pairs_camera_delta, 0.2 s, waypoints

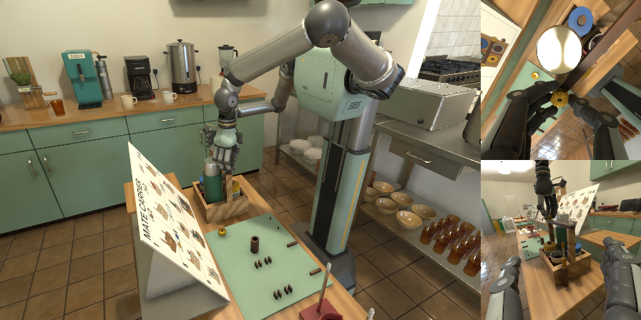R -73 -87 1187, -7 51 -86, -100 -3 7, 126, tips 0 -75 145, 23 74 147, 0 74 147, -23 74 147. L -41 18 901, 1 88 48, 52 -41 74, 23, tips 0 19 145, 23 -11 145, 0 -21 147, -23 -11 145. Base. Camera 682, 0 -88 -48

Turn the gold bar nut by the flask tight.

R: position x=+0 y=+0 z=+0 rotation rx=+0.3 ry=-0.3 rz=-0.1 | L: position x=-3 y=+0 z=-1 rotation rx=+0.0 ry=-0.4 rz=+0.0 grip=-14 thumb thumb_x=+0 thumb_y=+1 thumb_z=+0 index index_x=+0 index_y=+0 index_z=+0 middle middle_x=+0 middle_y=+1 middle_z=+0 ring ring_x=+0 ring_y=+1 ring_z=+0 | base forward=+0 left=-1 turn_left=+0.0
